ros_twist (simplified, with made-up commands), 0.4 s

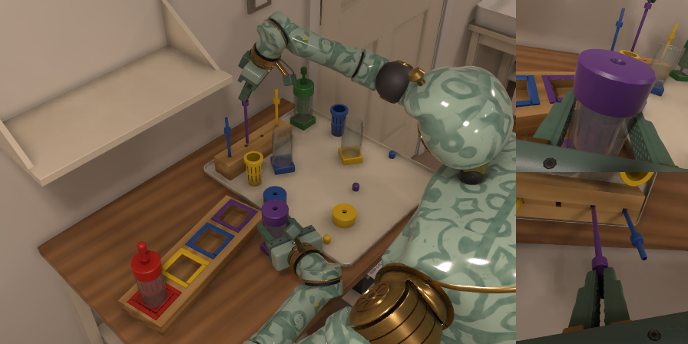R 725 -207 220, 42 10 -90, -23 97 0, 7. L 481 3 84, 89 -43 -13, -43 -90 1, 54. Base. Camera -66 707 1017, 48 -58 -66, -79 -61 -4

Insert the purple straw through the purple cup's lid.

right_twist: {linear: {x: -0.138, y: 0.100, z: 0.106}, angular: {x: -0.01, y: 0.00, z: 0.45}}
right_gripper: {position: 0.000}
left_twist: {linear: {x: 0.000, y: 0.000, z: 0.000}, angular: {x: 0.00, y: 0.00, z: 0.00}}
left_gripper: {position: 0.044}
cmd_vel: {linear: {x: 0.000, y: 0.000}, angular: {z: 0.000}}
